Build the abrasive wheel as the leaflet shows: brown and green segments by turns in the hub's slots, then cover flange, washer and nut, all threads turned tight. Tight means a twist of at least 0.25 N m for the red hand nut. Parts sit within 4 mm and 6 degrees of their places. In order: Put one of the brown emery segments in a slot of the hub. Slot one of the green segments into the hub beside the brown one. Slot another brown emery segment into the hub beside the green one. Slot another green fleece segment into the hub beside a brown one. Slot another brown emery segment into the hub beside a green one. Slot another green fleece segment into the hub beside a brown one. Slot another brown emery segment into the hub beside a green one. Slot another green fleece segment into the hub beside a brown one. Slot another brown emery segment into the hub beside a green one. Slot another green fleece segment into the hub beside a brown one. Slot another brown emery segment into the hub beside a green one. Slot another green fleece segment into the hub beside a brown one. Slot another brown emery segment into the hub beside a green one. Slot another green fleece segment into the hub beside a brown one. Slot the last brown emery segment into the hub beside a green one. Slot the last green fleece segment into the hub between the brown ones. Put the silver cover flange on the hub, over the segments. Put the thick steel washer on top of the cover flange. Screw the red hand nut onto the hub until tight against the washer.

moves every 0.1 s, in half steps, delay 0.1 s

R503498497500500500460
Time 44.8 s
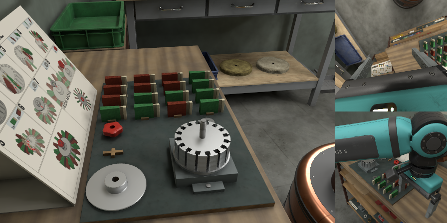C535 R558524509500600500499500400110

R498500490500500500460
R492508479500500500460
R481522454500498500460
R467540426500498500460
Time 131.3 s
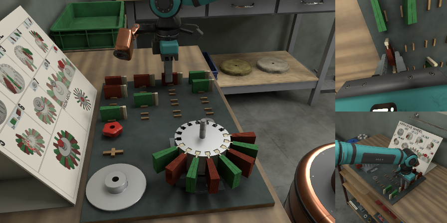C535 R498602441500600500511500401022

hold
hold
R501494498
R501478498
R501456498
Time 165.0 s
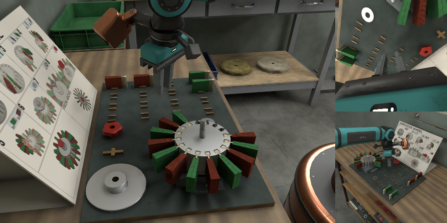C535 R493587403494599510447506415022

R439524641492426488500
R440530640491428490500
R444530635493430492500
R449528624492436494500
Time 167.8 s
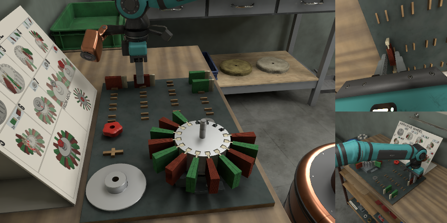C535 R477602439500600500511500401022

hold
hold
R503496499500500500478
hold
hold
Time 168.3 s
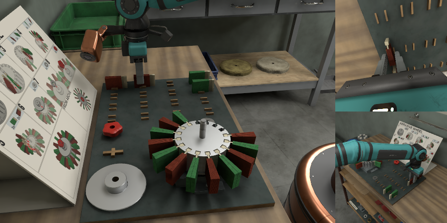C535 R477602439500600500511500401016

hold
R501488498
R501468498
R501440498
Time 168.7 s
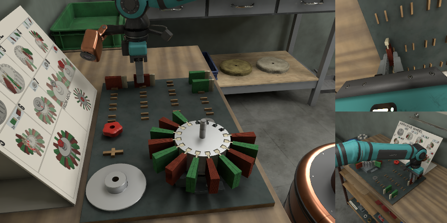C535 R477602439500600500511500401013

R503410497
R511398485500510500500
R523404464500526500500
R540426435500548500500
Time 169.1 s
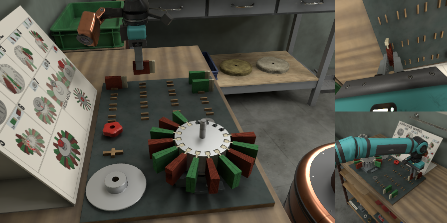C535 R478587437500600500506500400013

R558454405500568500500
R569478384500584500500
R577492372500592500500
R581496368500596500500
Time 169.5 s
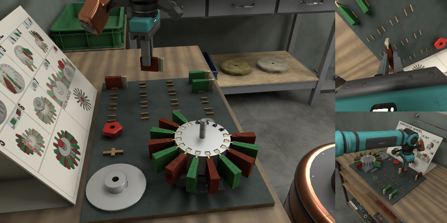C535 R486582423500600500471500404013

R582498366500598500500
R582496366498598499500
R582498366498600499500
R580498369498596499500
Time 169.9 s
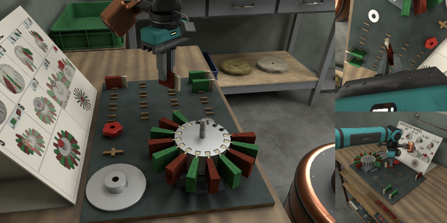C535 R500582399500600500421500439013

R577500377500592500500
R565502393500578500500
R551502420498560499500
R532500449498538499500
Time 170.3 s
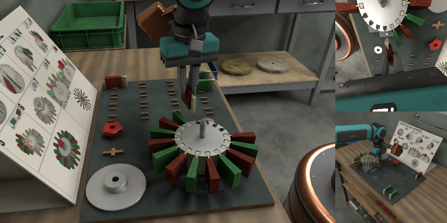C535 R510582383499600501403499476013

R518500475498520499500
hold
hold
R502496501
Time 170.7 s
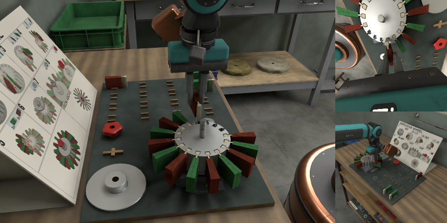C535 R513583378500600500401500488013

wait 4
R501498503
hold
hold
hold
R502500501500502500500
R502504501
R502510501
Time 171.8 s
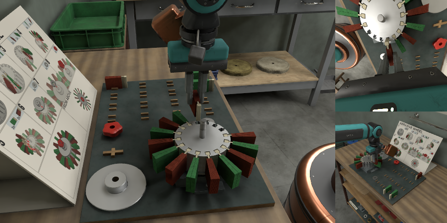C535 R513583378500600500401500489013

R502516501
R502526501
R502536501
R502542501
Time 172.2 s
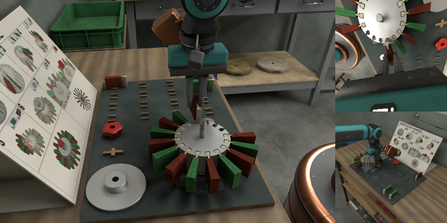C535 R513586378500600500401500489013

R502544501
R502534501
R502524501
R504512502
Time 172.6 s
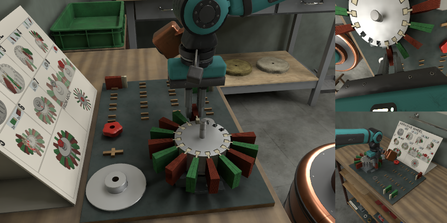C535 R513593378500600500401500489013

hold
hold
hold
R502498501500500500510
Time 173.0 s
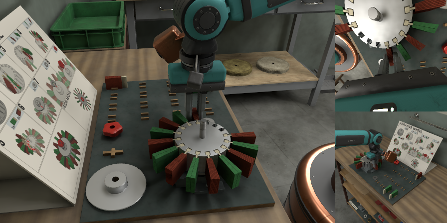C535 R513594378500600500401500489013

R502498501500500500509
hold
hold
R502494501
R502474501
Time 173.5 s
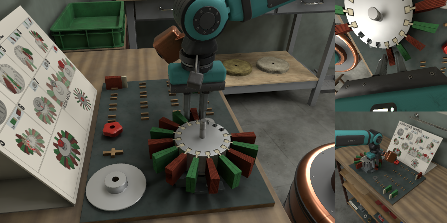C535 R513594378500600500401500489022

R501456503
R501450503500498500500
R503458508500494500500
R506474527500478500500
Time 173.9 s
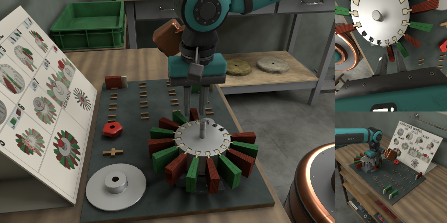C535 R513589378500600500401500489022

R508486550500458500500
R513494583500430500500
R517498608500408500500
R522504628500392500500
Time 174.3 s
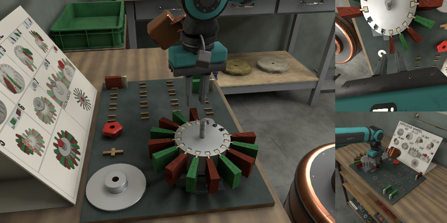C535 R514587387500600500407500464022

R523510635500384500500
R523520640502380501500
R523528640502380501500
R524530633502384501500
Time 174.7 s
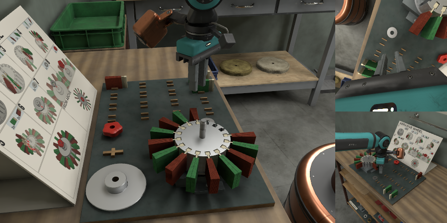C535 R517588405500600500440500420022

R522528622500394500500
R518522598500416500500
R511514568500440500500
R506506540500466500500
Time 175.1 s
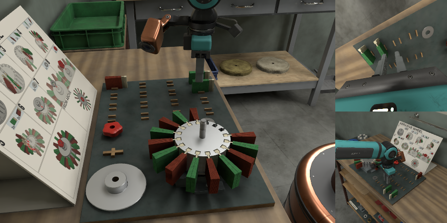C535 R520594427500600500499500400022

hold
R504500506502494501500
hold
R503498499
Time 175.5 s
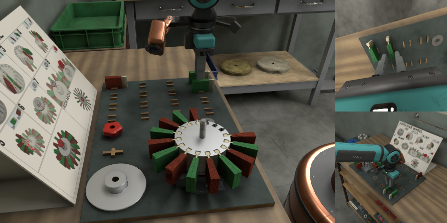C535 R521594430500600500510500401022

hold
R502500501
R502512501
R502524501
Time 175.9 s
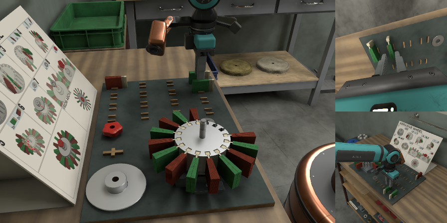C535 R521595430500600500510500401022

R501536498
R501538498
R501532498
R503520499
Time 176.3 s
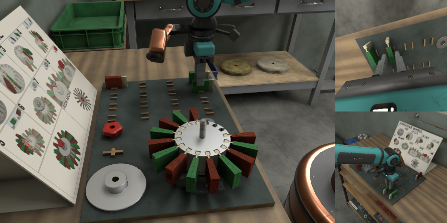C535 R521601430500600500510500401022

R502510501
hold
hold
hold
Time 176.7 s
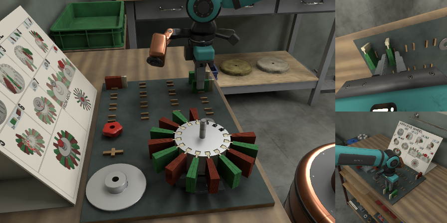C535 R521602430500600500510500401022

R501498498500498500478
hold
hold
hold
R503494499
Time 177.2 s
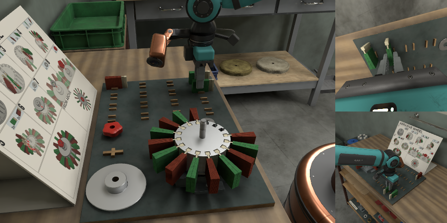C535 R521602430500600500511500401013

R503478499
R503456499
R503424499499502502500
R502402495500508500500
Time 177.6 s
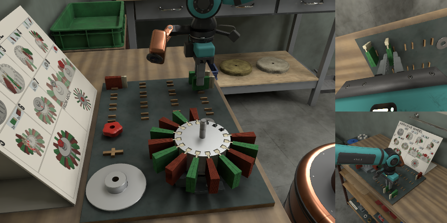C535 R521599430500600500511500401013

R503400479500524500500
R504414458500544500500
R502442431500572500500
R501468409500596500500
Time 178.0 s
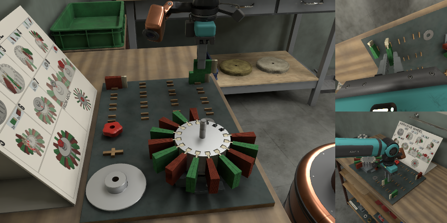C535 R521583425500600500490500400013

R502486393500612500500
R503496385500618500500
R504498383499622502500
R504498383497624501500
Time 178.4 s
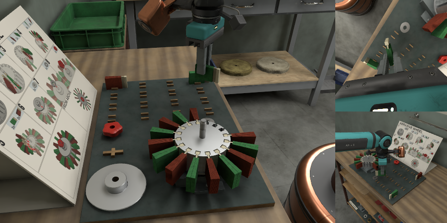C535 R521582407500600501433501426013

R504498383497624501500
R504498383498624499500
R504500388498618499500
R505502397498610499500
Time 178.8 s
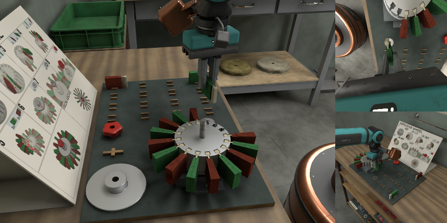C535 R521582391500600500403500477013

R503502420500586500500
R503500444500562500500
R501500468498536499500
hold
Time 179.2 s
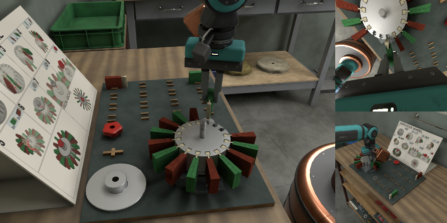C535 R521582378500600501403499523013

hold
hold
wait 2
R502500501
R501504503
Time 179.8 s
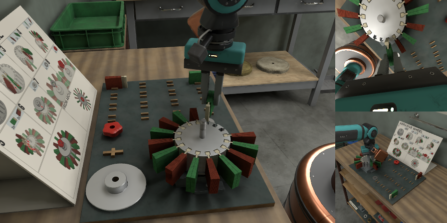C535 R521583377500600500404500528013

R501510503
R501516503
R502526501
R502536501
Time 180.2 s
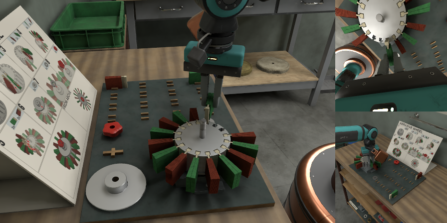C535 R521585377500600500404500528013

R504544502
R502544501
R502534501
R502524501
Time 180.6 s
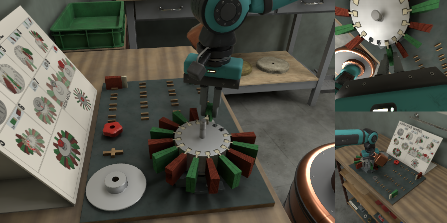C535 R521592377500600500404500528013

R502514501
hold
hold
hold
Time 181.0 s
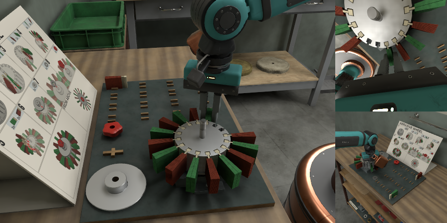C535 R521594377500600500404500528013

hold
R502498501500500500510
R502498501500500500509
hold
hold
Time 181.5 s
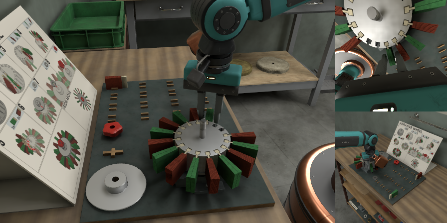C535 R521594377500600500404500528022

R502484501
R502464501
R502450501
R501452503500498500500
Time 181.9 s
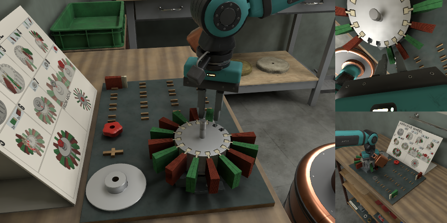C535 R521591377500600500404500528022

R488466512502488501500
R469480530501472503500
R443492553499450506500
R417500577500428509500
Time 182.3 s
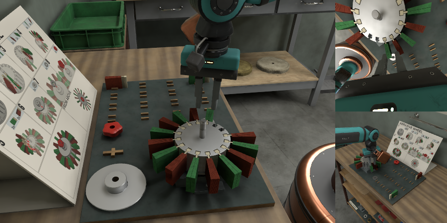C535 R518587380499600500402499519022

R396504596502412510500
R385508606503402512500
R380512611505398513500
R379514614507396514500
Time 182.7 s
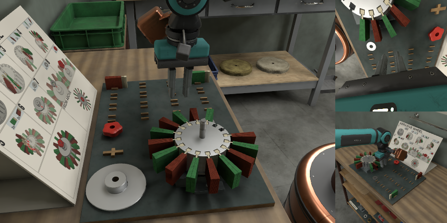C535 R502588394495600499404495472022

R377516614509394515500
R377518614511394514500
R377518614513394515500
R377518614515396515500
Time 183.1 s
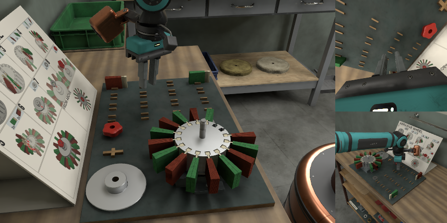C535 R482590412489599498436492423022

R380516611515398515500
R387514605515404515500
R403510590514418513500
R428506568511438509500
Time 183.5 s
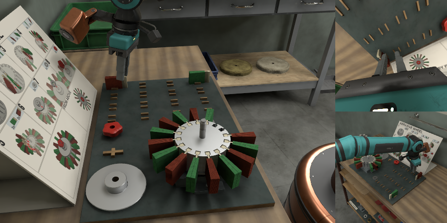C535 R464593429482598498487496401022

R454502543508460506500
R477500522
hold
hold
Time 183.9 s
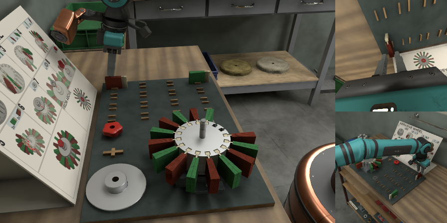C535 R456594437480598498510500401022

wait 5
R502498496
hold
hold
hold
